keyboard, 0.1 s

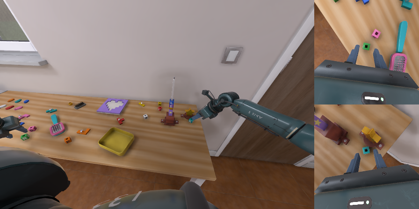R 234 434 452, -34 85 39, 74 -1 67, 40. L -706 436 330, -29 89 36, 77 0 64, 42. Base. Head 16 38. Camera 497, 0 61 79, 100 0 0

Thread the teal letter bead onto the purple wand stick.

R> a3 f9 w2 x4
